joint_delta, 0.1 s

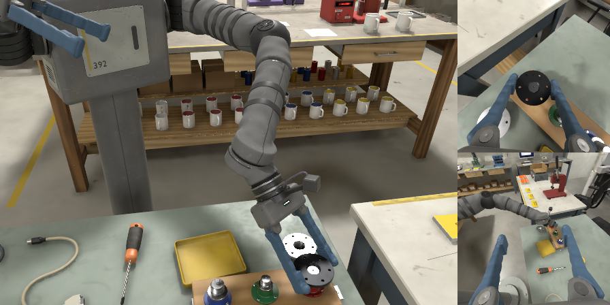R joints 64 63 -16 142 -110 86 -4, 401 -147 1277, 57 69 -44, 80 -59 10, 124. L joints 90 9 -115 64 -144 63 68, 789 62 900, 69 9 -72, 13 -99 0, 72. Camera 1068 -340 1460, -68 50 -54, 59 81 0

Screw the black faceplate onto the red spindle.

R501500499500499501500500 L495562519543539382400494
